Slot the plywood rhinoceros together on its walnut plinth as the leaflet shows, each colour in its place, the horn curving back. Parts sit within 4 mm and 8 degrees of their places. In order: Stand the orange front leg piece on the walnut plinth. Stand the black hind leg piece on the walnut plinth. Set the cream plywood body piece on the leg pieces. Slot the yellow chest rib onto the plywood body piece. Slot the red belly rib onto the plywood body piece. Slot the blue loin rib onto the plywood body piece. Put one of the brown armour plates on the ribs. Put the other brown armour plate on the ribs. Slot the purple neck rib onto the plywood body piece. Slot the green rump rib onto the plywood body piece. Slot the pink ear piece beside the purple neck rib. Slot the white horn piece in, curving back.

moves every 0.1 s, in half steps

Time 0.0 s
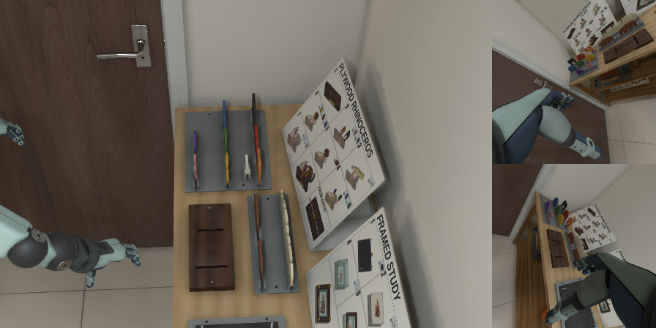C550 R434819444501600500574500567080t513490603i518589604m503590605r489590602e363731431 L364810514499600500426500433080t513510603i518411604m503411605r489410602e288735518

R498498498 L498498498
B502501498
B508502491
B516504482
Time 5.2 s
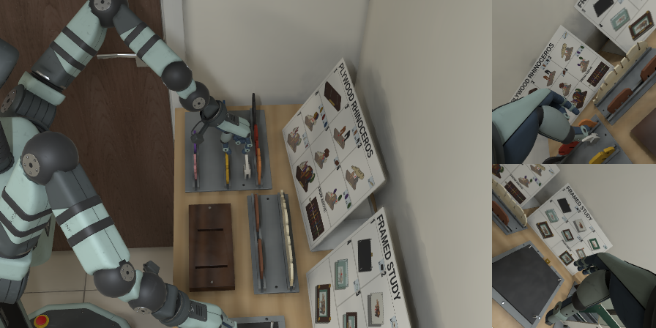C550 R484819410500600500600500508080t513490603i518589604m503590605r489590602e420731442 L497838543499600501400499493013t513479605i513443605m505464563r491466556e423756576

L554556572t500501500i500501500
L552554570t501489497i501513497m500500499r500500499
L544548560t500498500i499501500m501500500r501500500
L534540544t500492498i500506498m500500499r500500499
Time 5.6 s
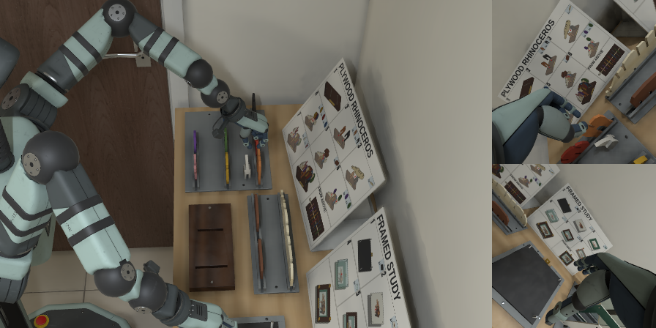C550 R485819410500600499600500508080t513490603i518589604m503590605r489590602e420731442 L508849557499600500400499493005t513474604i513449604m505464562r492466555e426766580

L520528528t499503501i499495501m500500501r500500501
L510518514
L502506504
hold
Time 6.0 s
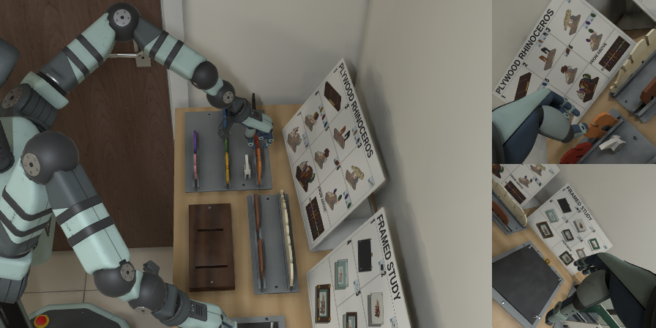C550 R484819410500600499600500508080t513490603i518589604m503590605r489590602e420731442 L510853560500600500400500493008t512476604i513446605m505464563r492466556e428769581

Lm500500499r500500499
hold
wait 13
L496498498
hold
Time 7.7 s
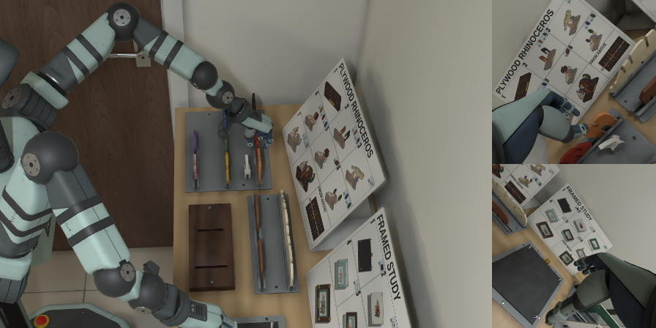C550 R484819410500600499600500508080t513490603i518589604m503590605r489590602e420731442 L510853560500600500400500493009t512476604i513445605m505463562r492466555e428769581

hold
L498498498
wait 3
L498502498
L498506496
L498514492
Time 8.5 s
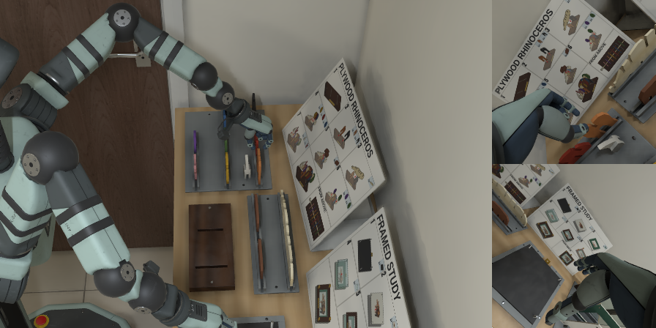C550 R484819410500600499600500508080t513490603i518589604m503590605r489590602e420731442 L510854560500600500400500493009t512476604i513445605m505463562r492466555e428770580

L498520490500502498500
L500526490
L500528492
L498532494
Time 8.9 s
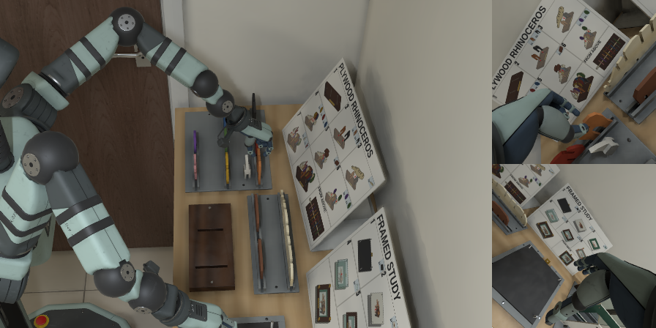C550 R484819410500600499600500508080t513490603i518589604m503590605r489590602e420731442 L510859558500600500400500493009t512476604i513445605m505463562r492466555e430772580

L498532498
L498526500
L498516498
L498506498
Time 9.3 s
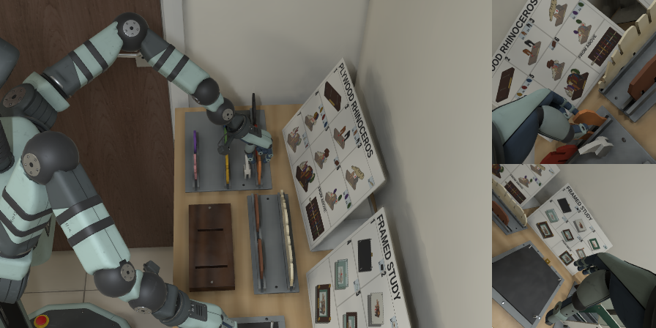C550 R484819410500600499600500508080t513490603i518589604m503590605r489590602e420731442 L510865558500600500400500494009t512476604i513445605m505463562r492466555e432776579

L498500500
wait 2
Lt500498500i500501500
Lt500495500i500504500
hold
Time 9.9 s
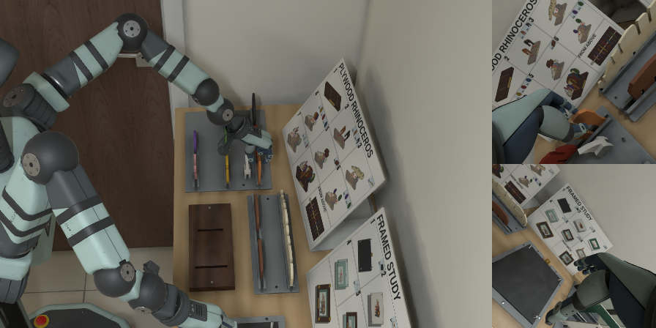C550 R484819410500600499600500508080t513490603i518589604m503590605r489590602e420731442 L510865558501600500400501493006t512474604i513447605m505464562r492466555e432776579

Lt500495500i500504500
Lt500495500i500504500
Lt500496500i500504500
Lt500495500i500505500
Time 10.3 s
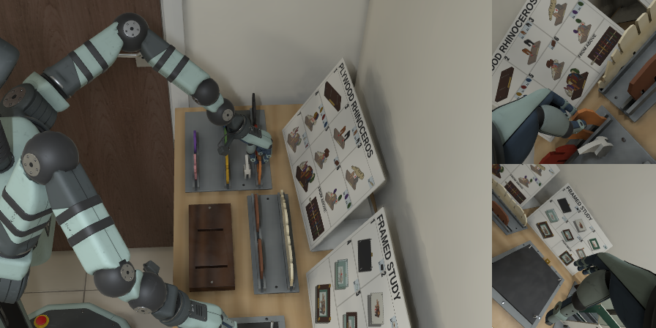C550 R484819410500600499600500508080t513490603i518589604m503590605r489590602e420731442 L510865558501600500400501493000t513469605i513451605m505464562r492466555e432776579

hold
Lt501496498i501504498
Lm500500498r500500498
Lt500493498i501506498m500500497
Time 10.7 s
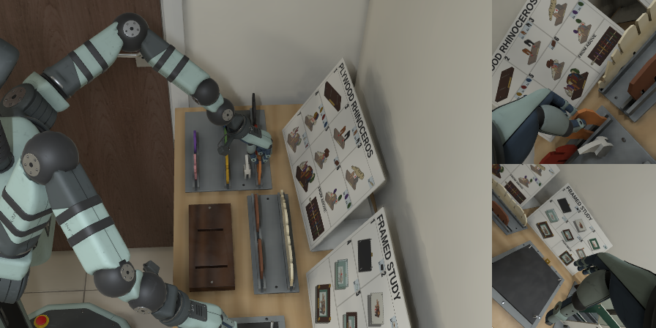C550 R484819410500600499600500508080t513490603i518589604m503590605r489590602e420731442 L510865558501600500400501493000t513468604i514453605m505464562r492466555e432776579

Lr500500497
Lm500500498
L496494498
L496488500
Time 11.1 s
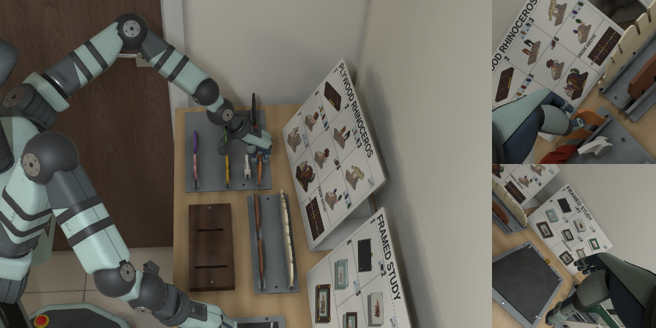C550 R484819410500600499600500508080t513490603i518589604m503590605r489590602e420731442 L510865558500600500400501494000t512467605i513452606m505463559r492466552e432776579

L498474500
L498462498
L496454496500506500500
L492450494500512500500e482482510
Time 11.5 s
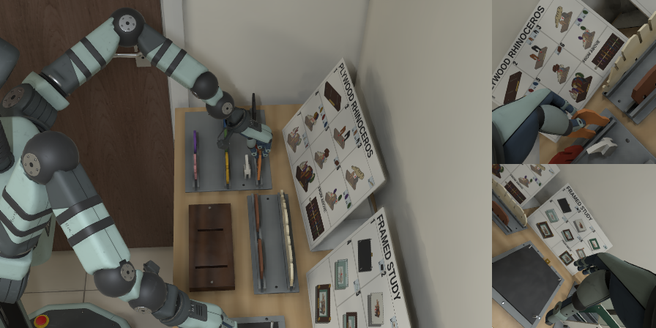C550 R484819410500600499600500508080t513490603i518589604m503590605r489590602e420731442 L510858558501600500400501495000t512467605i513452606m505463559r492466552e430772580

L490448490500520500500
L488450486500526500500
L484454480500532498500
L480462476502536498500
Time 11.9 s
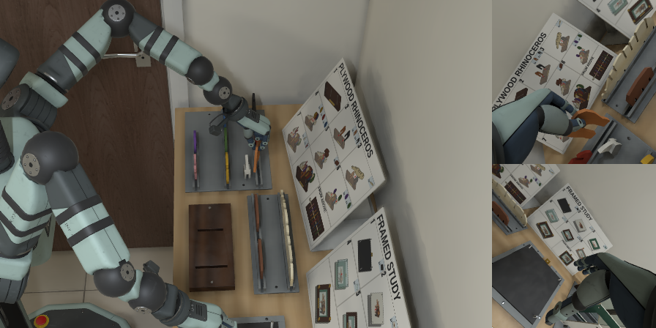C550 R484819410500600499600500508080t513490603i518589604m503590605r489590602e420731442 L508848555501600500401501513000t512467605i513452606m505463559r492466552e425767583

L474478470502536500500
L472490464500534500500
L470500460500536498500t502494498m500500499r500499499
L468506460500536498500
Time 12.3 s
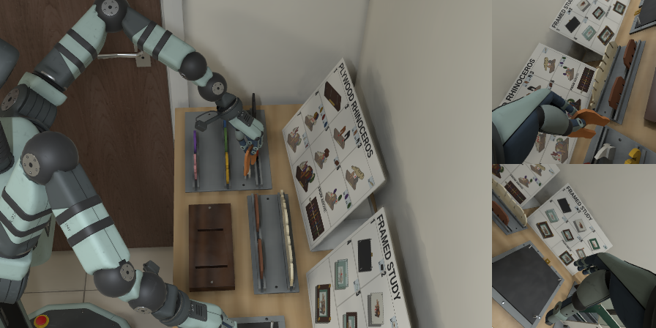C550 R484819410500600499600500508080t513490603i518589604m503590605r489590602e420731442 L503845548502600500408502539000t512467605i513452606m505463558r492466552e422766584

L466510458500536498500
L466510458500534498500
L466512458500534498500
L468512458500536498500e506512502
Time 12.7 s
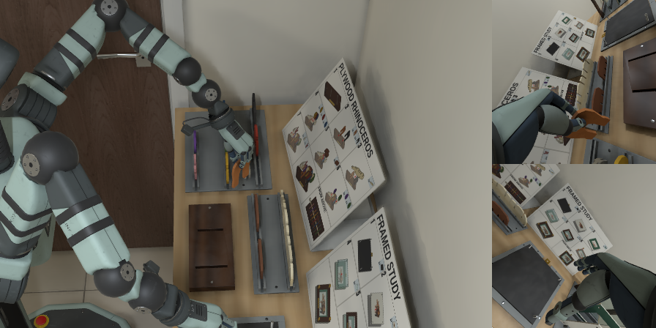C550 R484819410500600499600500508080t513490603i518589604m503590605r489590602e420731442 L496848539504600500421503562000t513467605i513452606m505463558r492465551e421766585

L466512458500536500500
L466510458500536500500
L466510458500536498500
L468510458498536498500
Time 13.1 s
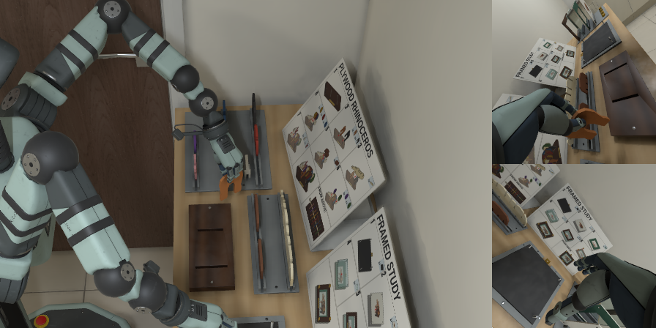C550 R484819410500600499600500508080t513490603i518589604m503590605r489590602e420731442 L489851530504600499441504581000t513467605i513452606m505463558r492465551e423768585

L468510458498536498500
L466510458500536498500
L466512458500536500500
L466512458500534500500
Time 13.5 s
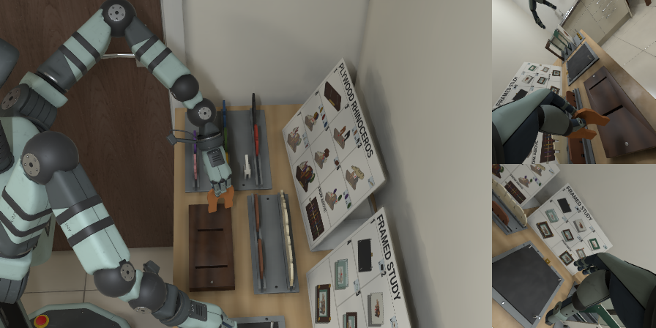C550 R484819410500600499600500508080t513490603i518589604m503590605r489590602e420731442 L483853521504600497465505593000t513467605i513452606m505463558r492465551e426768582

L470512460498532498500
L472512464498530498500
L480514474500522500500
L486516482500514500500
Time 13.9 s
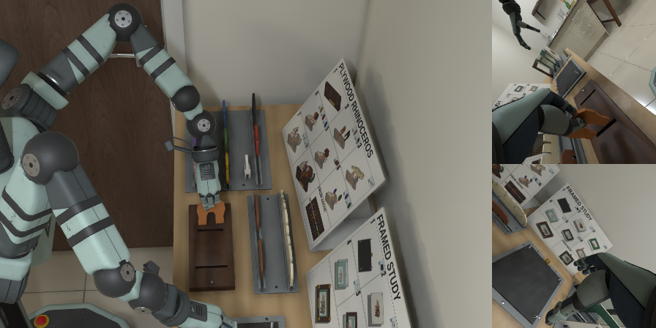C550 R484819410500600499600500508080t513490603i518589604m503590605r489590602e420731442 L477856514504600495485505599000t513467605i513452606m505463558r492465551e430768578

L492512490500508500500
L496508498
L498504500
hold
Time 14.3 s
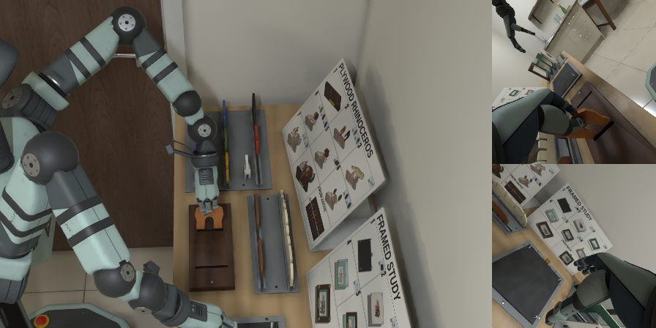C550 R484819410500600499600500508080t513490603i518589604m503590605r489590602e420731442 L477858512504600495489505599000t513467605i513452606m505463558r492465551e431769577

hold
hold
hold
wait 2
L498500500500500498500
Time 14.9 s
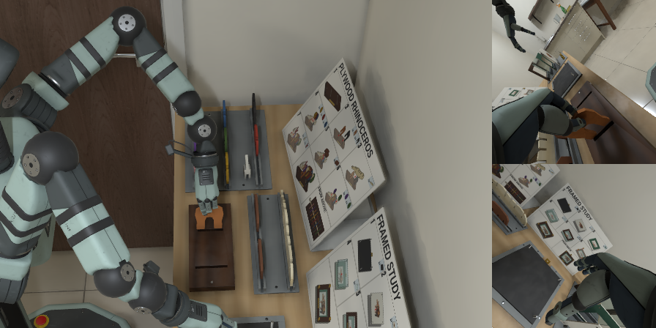C550 R484819410500600500600500508080t513490603i518589604m503590605r489590602e420731442 L477859512504600495489505599000t513467605i513452606m505463558r492465551e431769577

L498502500500502498500
L498506502500504498500
L498508502500504498500
L498508502500504498500
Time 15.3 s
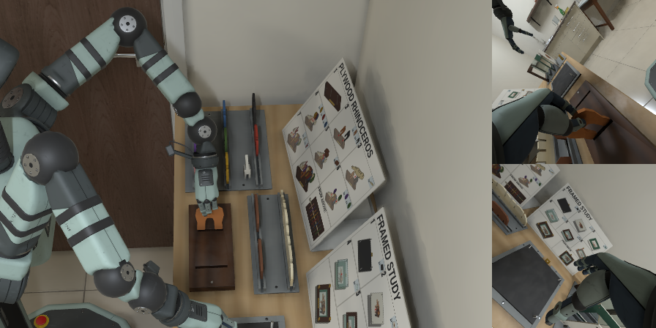C550 R484819410500600500600500508080t513490603i518589604m503590605r489590602e420731442 L477860513505600495491506599000t513467605i513452606m505463558r492465551e432770577

L498506500
hold
Lt500495498i501507498
hold
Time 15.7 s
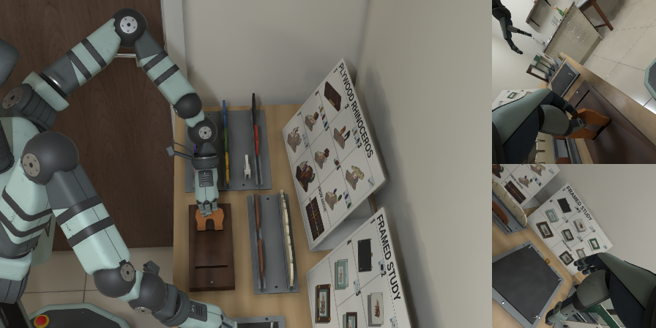C550 R484819410500600500600500508080t513490603i518589604m503590605r489590602e420731442 L477861513505600495492506600000t513467605i513453606m505463558r492465551e432771577

hold
hold
hold
hold
L496498500500498498500
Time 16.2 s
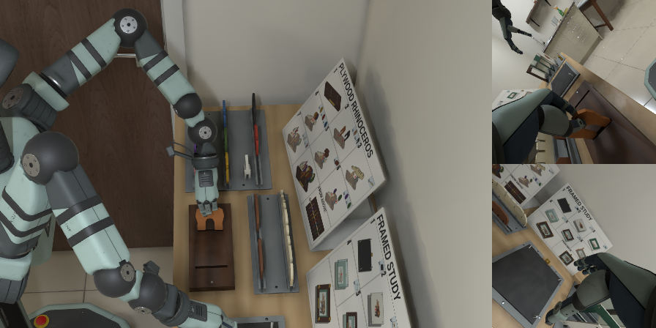C550 R484819410500600500600500508080t513490603i518589604m503590605r489590602e420731442 L477861513505600495492506599000t512468605i513453606m505463558r492465551e432771577

L496500500500494498500
hold
L498502500
L498504500
